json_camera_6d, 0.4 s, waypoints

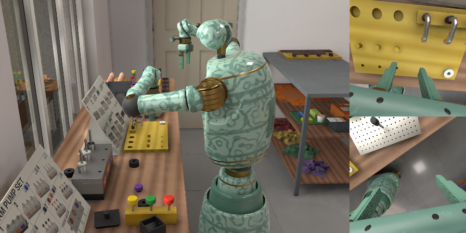R 58 -298 2219, 0 93 38, 32 -36 88, 110. L -108 1 1904, 1 93 37, 12 -37 92, 44. Base. Camera 807, 0 -93 -37
{"right": {"position": [0.058, -0.298, 2.219], "rotation": [-0.946, -0.119, 0.302, 0.324, -0.359, 0.875], "gripper": 0.110}, "left": {"position": [-0.108, 0.001, 1.904], "rotation": [-0.993, -0.038, 0.110, 0.116, -0.367, 0.923], "gripper": 0.044}, "base": [0.000, 0.000, 0.000]}

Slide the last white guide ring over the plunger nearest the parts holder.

{"right": {"position": [0.058, -0.298, 2.219], "rotation": [-0.946, -0.119, 0.302, 0.324, -0.358, 0.875], "gripper": 0.110}, "left": {"position": [-0.066, -0.009, 2.044], "rotation": [-0.931, 0.142, -0.336, -0.364, -0.352, 0.862], "gripper": 0.044}, "base": [0.000, 0.000, 0.000]}
